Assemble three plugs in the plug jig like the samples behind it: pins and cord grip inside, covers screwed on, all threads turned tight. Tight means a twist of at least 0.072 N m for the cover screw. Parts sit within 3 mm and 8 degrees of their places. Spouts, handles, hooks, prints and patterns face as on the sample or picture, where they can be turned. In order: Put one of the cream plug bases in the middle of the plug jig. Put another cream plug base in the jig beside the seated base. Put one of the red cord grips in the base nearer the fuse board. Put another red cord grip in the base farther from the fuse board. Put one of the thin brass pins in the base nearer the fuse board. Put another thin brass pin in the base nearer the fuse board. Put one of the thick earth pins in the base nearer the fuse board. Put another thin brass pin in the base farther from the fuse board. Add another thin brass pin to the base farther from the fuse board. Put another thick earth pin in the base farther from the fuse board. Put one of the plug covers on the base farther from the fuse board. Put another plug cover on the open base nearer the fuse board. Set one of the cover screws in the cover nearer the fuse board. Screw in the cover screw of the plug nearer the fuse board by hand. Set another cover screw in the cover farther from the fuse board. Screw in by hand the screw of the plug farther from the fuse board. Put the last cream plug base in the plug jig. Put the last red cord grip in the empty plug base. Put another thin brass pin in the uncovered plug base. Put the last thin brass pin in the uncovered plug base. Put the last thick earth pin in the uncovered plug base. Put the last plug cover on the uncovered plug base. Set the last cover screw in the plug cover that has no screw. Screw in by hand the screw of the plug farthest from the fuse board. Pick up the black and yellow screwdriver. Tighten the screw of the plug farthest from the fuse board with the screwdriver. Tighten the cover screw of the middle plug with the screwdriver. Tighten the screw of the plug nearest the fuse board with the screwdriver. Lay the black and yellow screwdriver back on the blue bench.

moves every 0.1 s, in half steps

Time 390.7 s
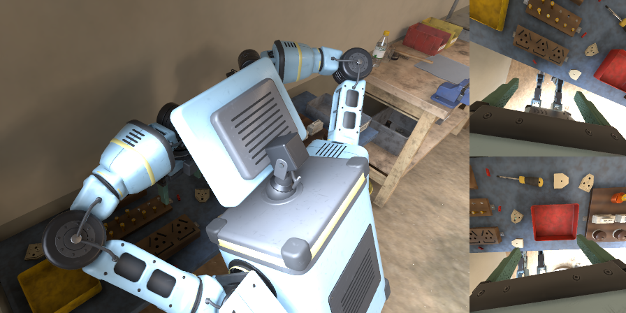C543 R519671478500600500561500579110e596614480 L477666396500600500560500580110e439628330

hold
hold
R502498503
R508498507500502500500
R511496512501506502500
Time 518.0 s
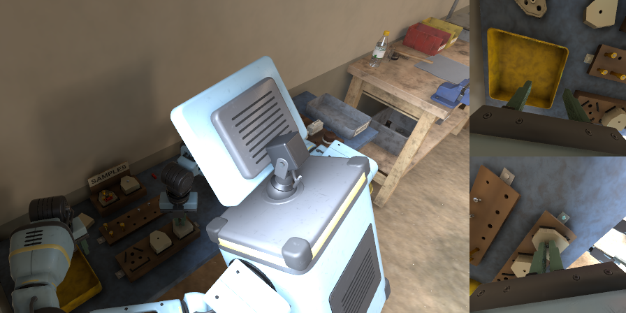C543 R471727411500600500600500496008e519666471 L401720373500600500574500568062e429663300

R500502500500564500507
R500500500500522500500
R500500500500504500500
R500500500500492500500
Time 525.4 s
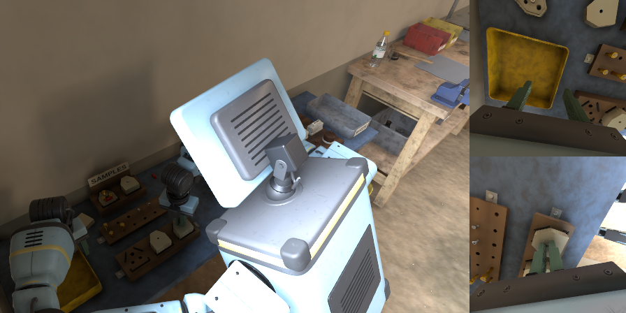C543 R471728411500600500596500471008e519667471 L402720373500600500574500568062e429664300

R500500500500500500507
hold
hold
hold
hold
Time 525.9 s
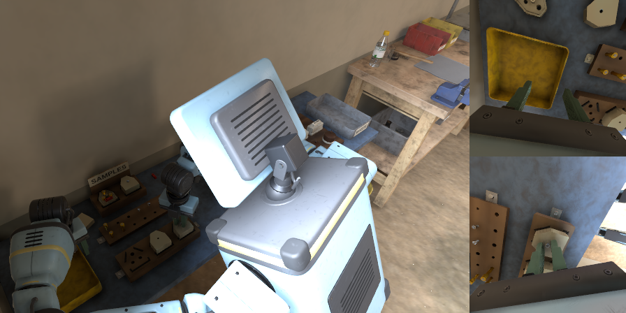C543 R471728411500600500596500471015e519667471 L402720373500600500574500568062e429664300

R500502500500456500500
R500500500500410500500e500502500
R500500500498392501500
R500502500498392501500e500502500
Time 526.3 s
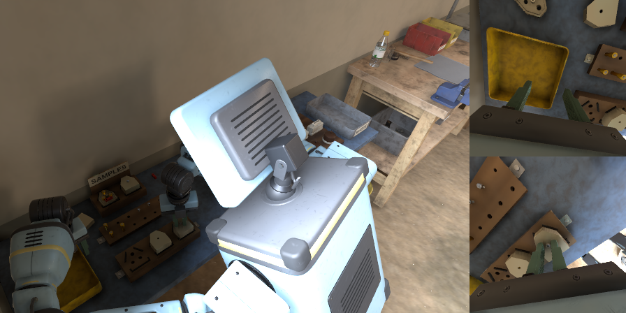C543 R471728411500600500597500523015e519668472 L402720373500600500574500568062e429664300

R500502500501392502500
R500500500501390502500
R500500500500390500500e500504500
R498500501500398500500
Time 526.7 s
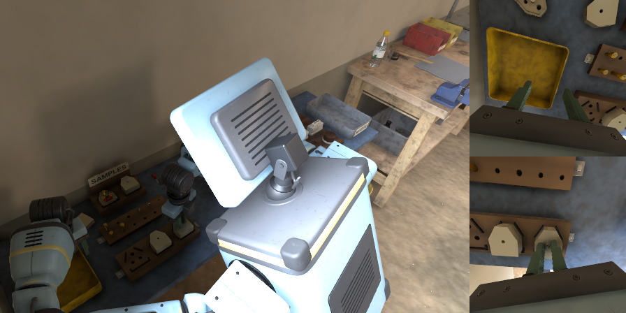C543 R471728411500600500550500587015e519668472 L402720373500600500574500568062e429664300

R498500501500436500500
hold
hold
R500500500500500500485
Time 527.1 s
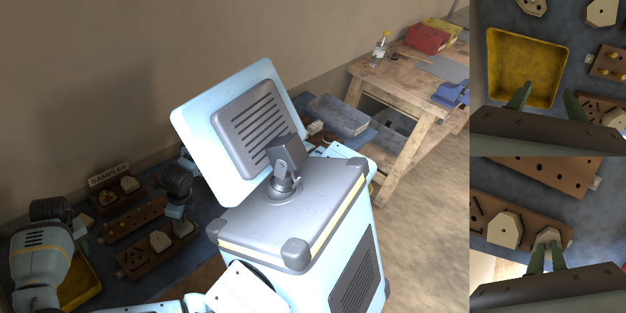C543 R471728411500600500523500597014e519669472 L402720373500600500574500568062e429664300

hold
hold
hold
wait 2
R499500498500544500500e499496498
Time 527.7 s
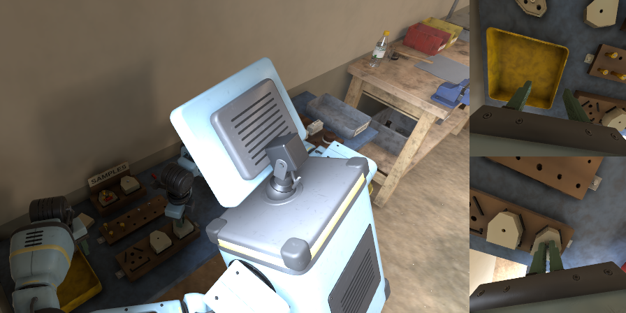C543 R471728411500600500527500596008e519669472 L402720373500600500574500568062e429664300

R499500498500590500500
R500500497500606500500e500496500
R500500497500606500500
R500500497500608500500e500496500
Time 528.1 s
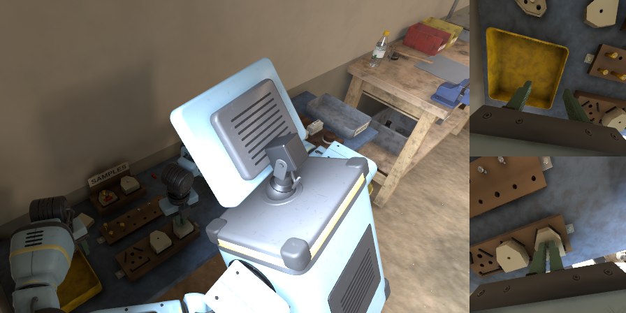C543 R471728411500600501587499550008e519668471 L402720373500600500574500568062e429664300

R499500498498608501500
R499500498498608501500e503490500
R499500498500600500500
R499502498500562500500
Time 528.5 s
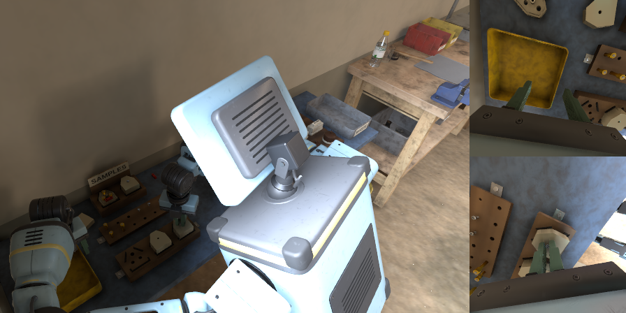C543 R471727411500600501598500478008e519666471 L402720373500600500574500568062e429663300

R499502498498524501500
hold
hold
R499502498500498500510
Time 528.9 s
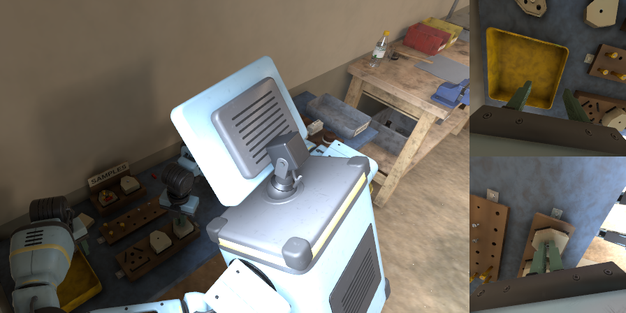C543 R471727411500600500596500473008e519667471 L402720373500600500574500568062e429664300

R499502498500498500508
hold
R500502500500500500500
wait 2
R498488501500498500500
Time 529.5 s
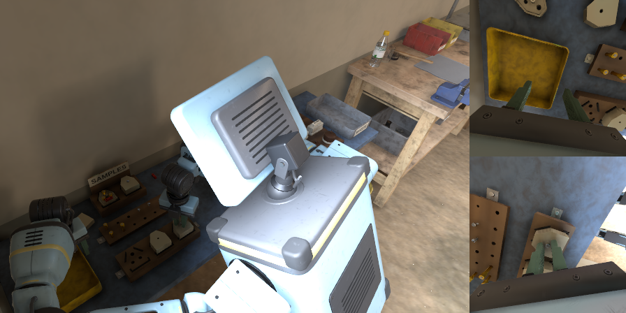C543 R471728411500600500596500474016e519667471 L402720373500600500574500568062e429663300

R497478502500492500500
R488482511500466500500
R480494517500440500500
R474500522500426500500
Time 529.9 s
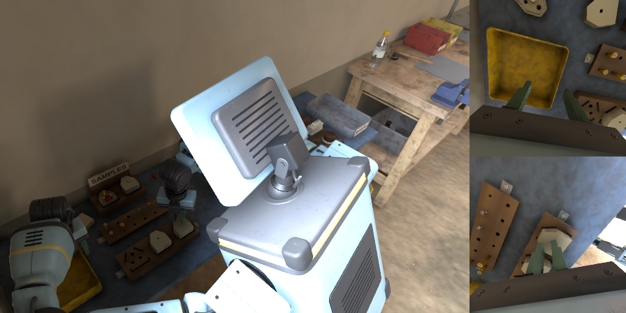C543 R469725413500600500600500498016e519666471 L402720373500600500574500568062e429663300

R472500523500422500500e500500500
R474500522500422500500
R473500520500422500500
R473500520500422500500
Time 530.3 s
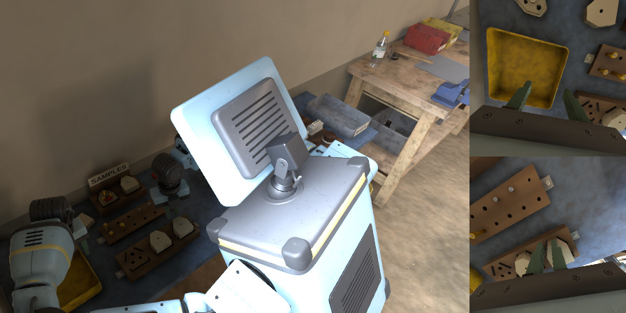C543 R463724418500600500585500553016e519667471 L402720373500600500574500568062e429664300

R472500523500422500500
R472500523500422503500e495500496
R474500522500422503500e499496498
R474500522500422500500
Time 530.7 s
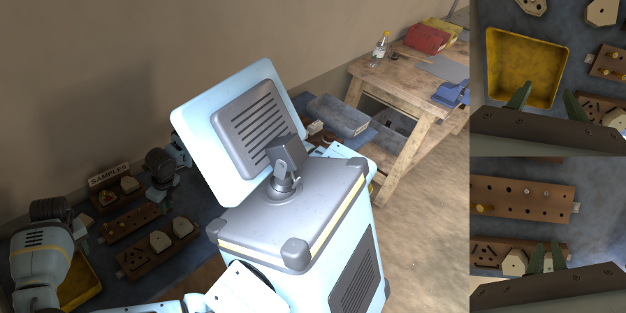C543 R458725422500600500548500588016e518668470 L402721373500600500574500568062e429664300

R472498523500424500500
R474504522500424500500
R473502520501422502500
R473502520501422502500
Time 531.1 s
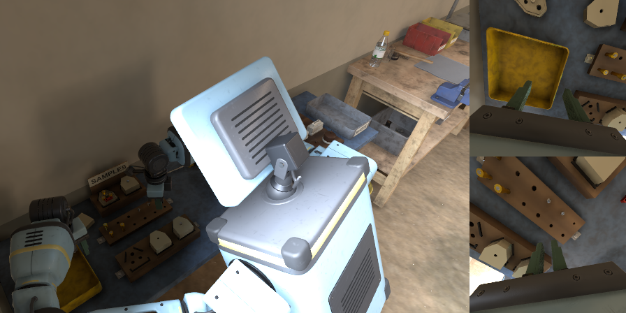C543 R452725427500600500492500600016e516669468 L402720373500600500574500568062e429664300

R474502522500422500500e492498489
R474502522500422500500e496496491
R474502522500422503500e493502490
R474504522500422503500e492506489
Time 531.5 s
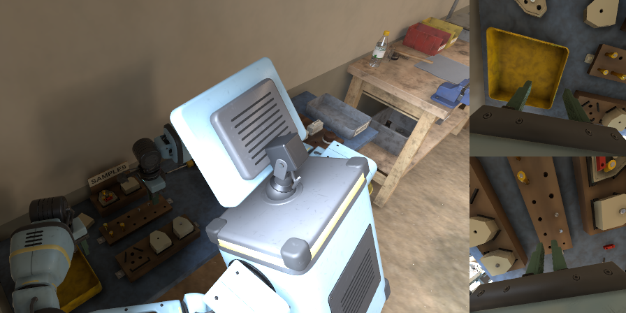C543 R446725431500600500439500579016e515669466 L402720373500600500574500568062e429664300

R474510522500422500500e491508484
R474518519500426500500e488510481
R478524517501434502500
R487528512501460502500
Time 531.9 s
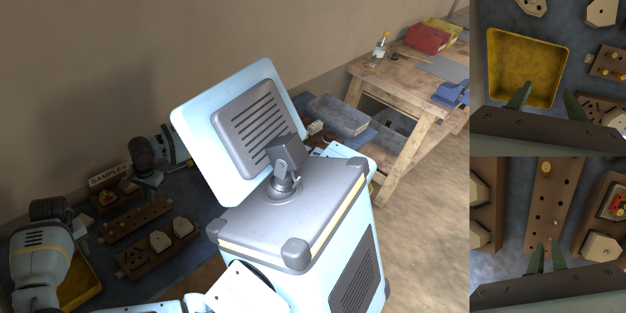C543 R440728436500600500406501534016e513672462 L402720373500600500574500568062e429664300

R495530504
R498518501
R500506500500500500500
hold
hold
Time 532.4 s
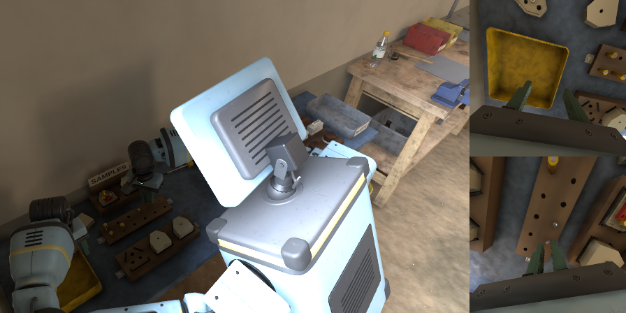C543 R439732437500600500403500523016e512674462 L402720373500600500574500568062e429664300

hold
R501508502
R501516502
R500520500
R500516500
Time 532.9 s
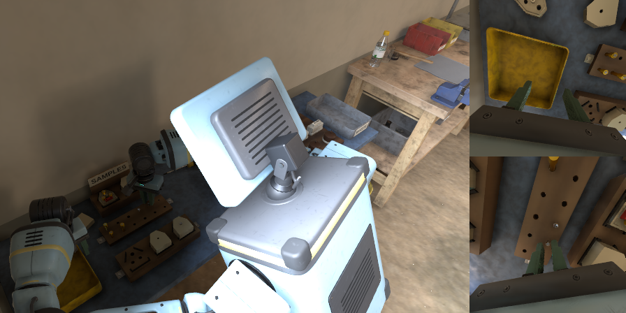C543 R439735437500600500403500523016e512676462 L402720373500600500574500568062e429664300

R500510500
hold
hold
R500500500500500500485
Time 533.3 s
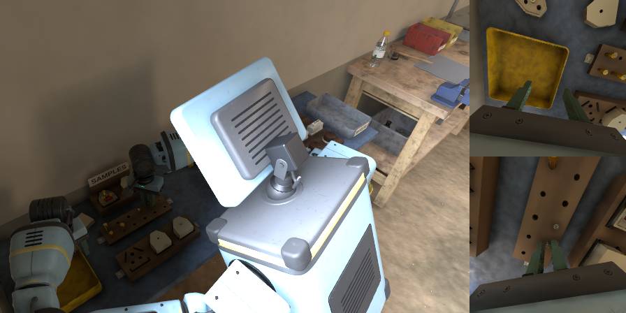C543 R439736437500600500403500523016e512676462 L402720373500600500574500568062e429664300

hold
hold
hold
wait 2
R500490500
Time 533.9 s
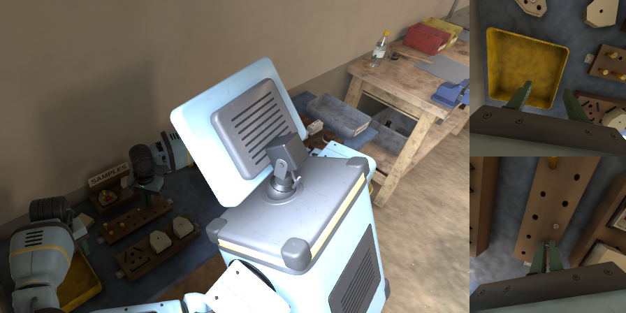C543 R439736437500600500403500523008e512676462 L402720373500600500574500568062e429664300

R499474498
R501450494
R506434485
R518434457e500460500
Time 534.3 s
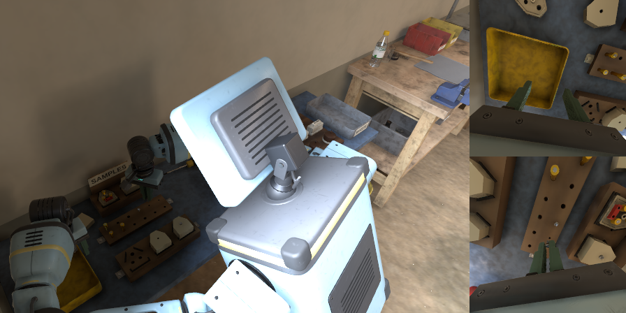C543 R440725435500600500403500523008e513672462 L402720373500600500574500568062e429664300

R529448428e499464496
R535468414e496478491
R537486407e495490486
R538494404
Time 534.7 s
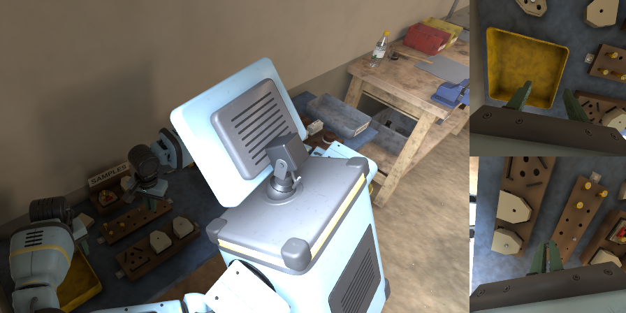C543 R447719418500600500403500523008e512666460 L402720373500600500574500568062e429664300

R536496405
R535498414
R529500426
R520508453
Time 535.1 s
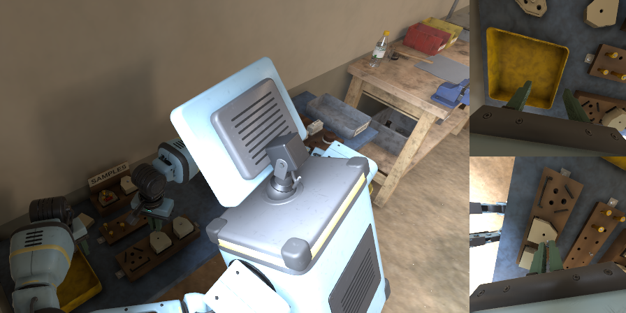C543 R455719398500600500403500523008e509666454 L402720373500600500574500568062e429664300

R510516477
R502512493
hold
hold
hold
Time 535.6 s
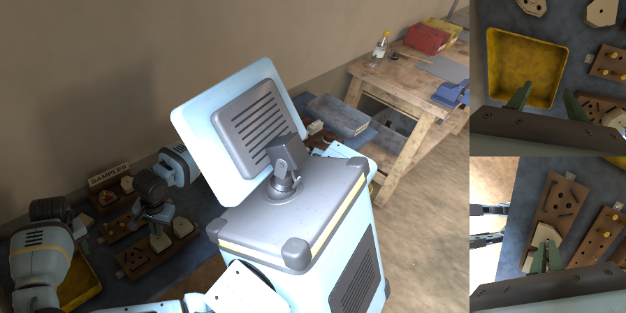C543 R455721396500600500403500523008e508668453 L402720373500600500574500568062e429664300

hold
R498506501
R498512501e500498500
R498516501
R500516500
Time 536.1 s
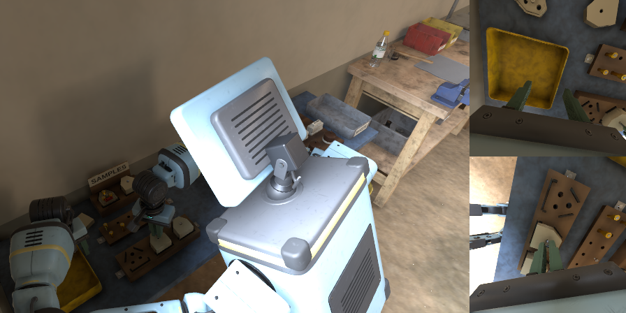C543 R455723397500600500403500523008e508668453 L402720373500600500574500568062e429664300

R500518500
R500516500
R500512500
R500510500
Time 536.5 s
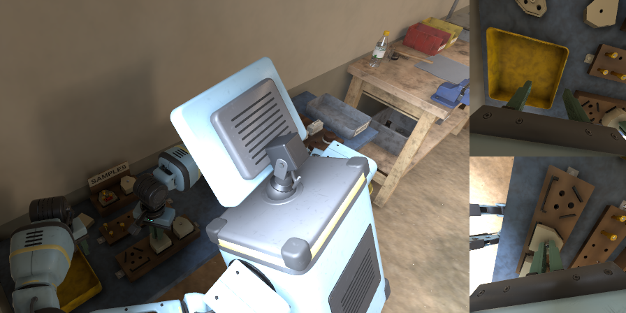C543 R455726397500600500403500523008e508670453 L402720373500600500574500568062e429664300

hold
hold
hold
R499502498500540500500
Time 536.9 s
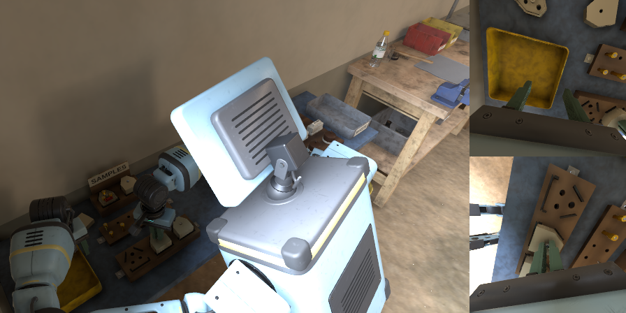C543 R455727397500600500403500523008e508670453 L402720373500600500574500568062e429664300

R499502498500582500500
R499500498500598500500e500496500
R497500500500600500500
R497500500500600500500
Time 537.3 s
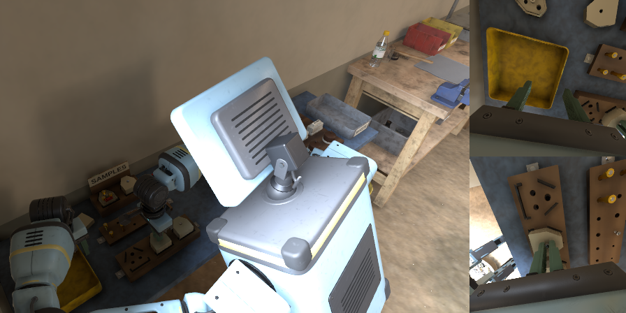C543 R456727397501600500437500578008e508670453 L402720373500600500574500568062e429664300

R497502500500598500500e500496500
R497502500500598500500
R497502500500598500500
R498502501500600500500e500494500
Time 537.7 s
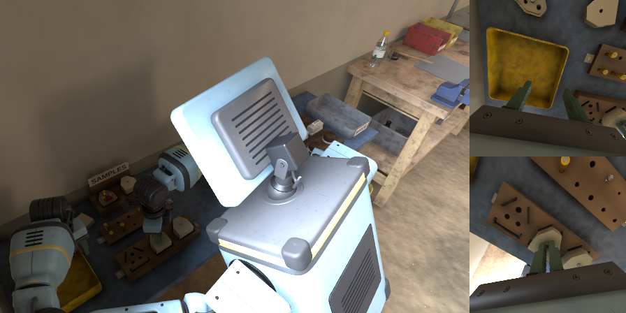C543 R456727397501600500506500600008e508669453 L402720373500600500574500568062e429664300

R498502501500600500500
R498502501500598500500
R497502500500598500500
R497500500502600499500e499496498
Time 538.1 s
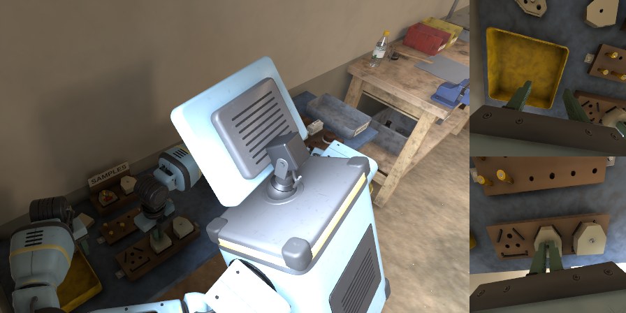C543 R455727397500600500572500570008e508669453 L402720373500600500574500568062e429664300

R498500501502600499500
R500502500500598500500e500494500
R498500501500598500500
R500502500500598500500
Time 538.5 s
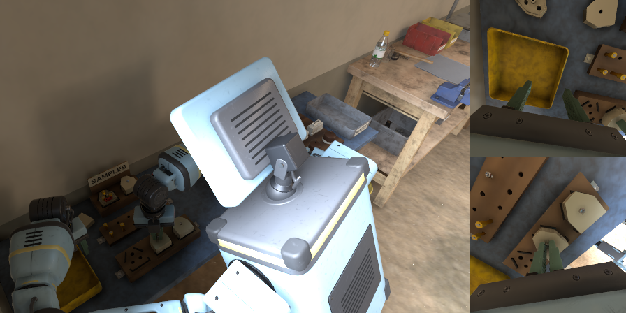C543 R455727397500600500600500503008e508667453 L402720373500600500574500568062e429664300

R500502500500592500510e500494500
R500500500500558500508
hold
hold
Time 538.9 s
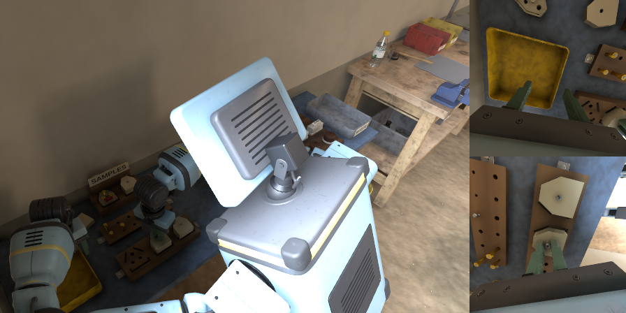C543 R455727397500600500592500460016e508667453 L402720373500600500574500568062e429664300

R500500500500492500500
R500500500500454500500
R500500500500414500500
R500500500500394500500e499504498
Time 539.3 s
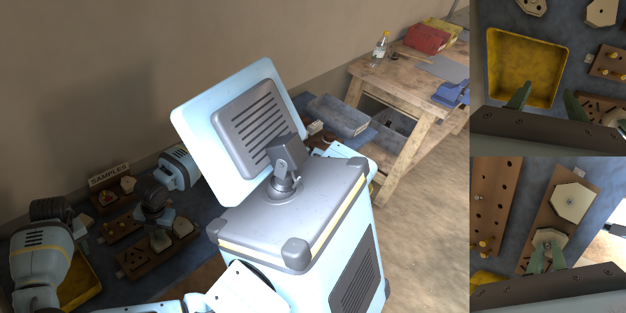C543 R455727397500600500600500492016e508668453 L402720373500600500574500568062e429664300

R500500500500390500500
R499500498500388500500
R500500500498388501500e501500502
R500500500498390501500
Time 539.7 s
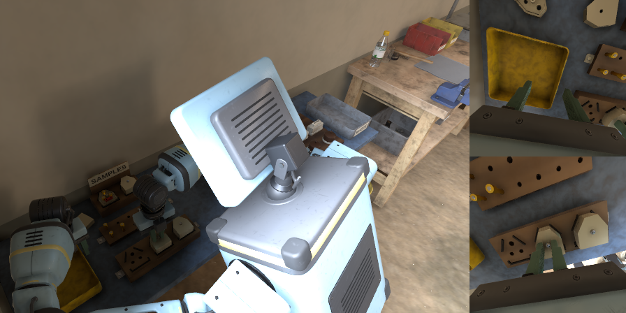C543 R455727397500600500573500568016e508668453 L402720373500600500574500568062e429664300

R500500500501390502500
R502502499501390502500
R500500500500390500500e500500500
R498500501500390500500
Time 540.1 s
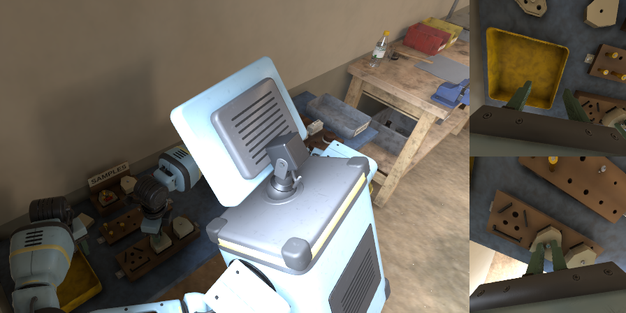C543 R455727397500600500500500600016e508669453 L402720373500600500574500568062e429664300

R500500500500388500500
R500500500500388500500e500502500
R500500500498390501500
R500500500500390503500
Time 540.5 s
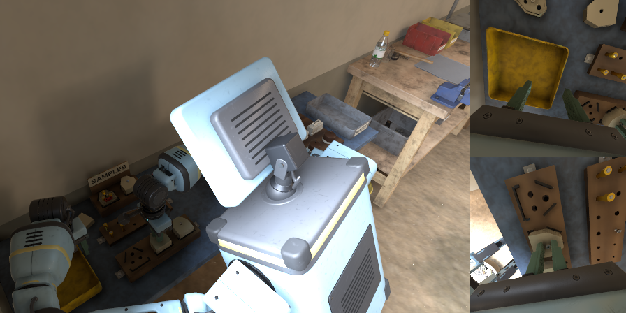C543 R455727397500600500433500574016e508670453 L402720373500600500574500568062e429664300

R500500500501390502500e500500500
R500500500500390500500
R500500500500390500500e500498500
R500500500500390500500
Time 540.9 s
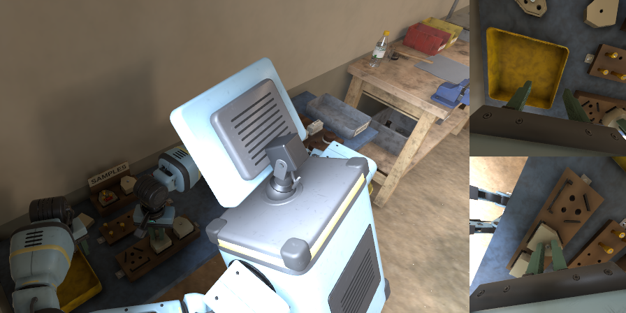C543 R455727397500600500400500501016e508670453 L402720373500600500574500568062e429664300

R500500500500390500500
R500500500498388501500e500500500
R500500500500388503500
R500500500501390502500
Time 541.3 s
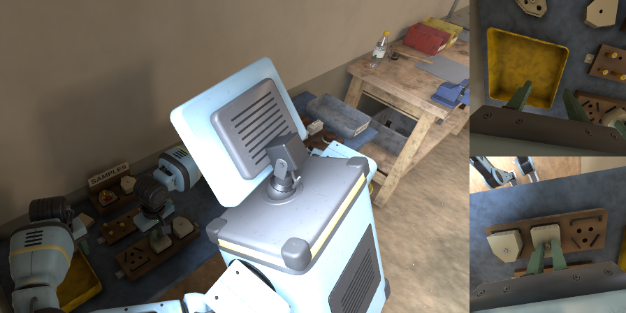C543 R455727397500600500431500427016e508670453 L402720373500600500574500568062e429664300

R500502500500390500500
R500500500500390500500e500498500
R500500500500390500500
R500500500498390501500
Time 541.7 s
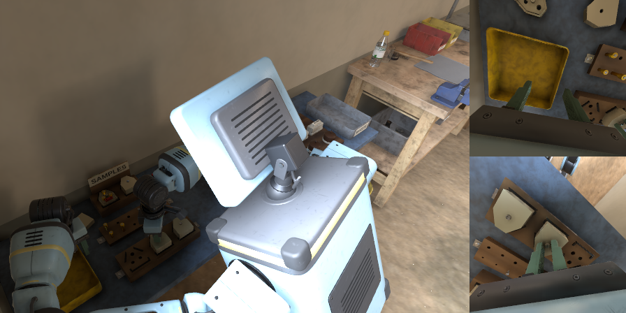C543 R455727397500600500517500401016e508671453 L402720373500600500574500568062e429664300

R500500500498396501485e501500502
R500500500500434500500
hold
hold
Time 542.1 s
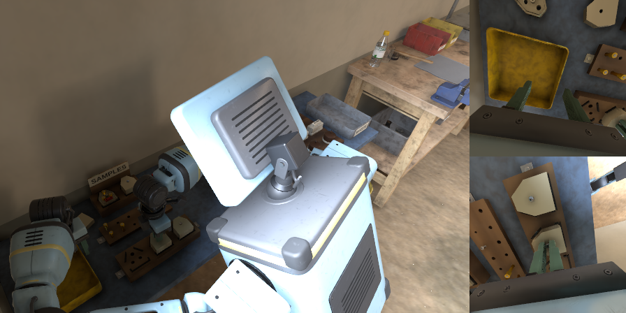C543 R455727397500600500562500422008e508671453 L402720373500600500574500568062e429664300

hold
hold
R500500500500546500500
R500500500500592500500
R500500500500608500500e500496503
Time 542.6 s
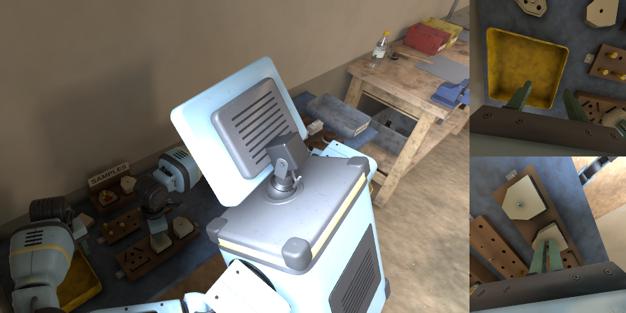C543 R455727397500600500542500409008e508672453 L402720373500600500574500568062e429664300

R500500500500610500500
R500500500502610499500
R500500500502610499500e500496497
R500500500500610500500
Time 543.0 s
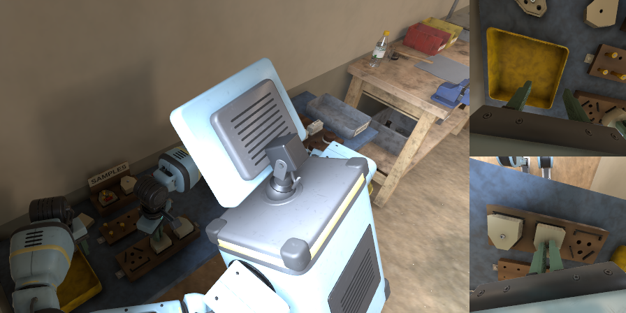C543 R455727397500600500463500407008e508671453 L402720373500600500574500568062e429664300

R500500500500612500500
R500500500499612498500e500498500
R499500498499610498500
R499500498500610500500
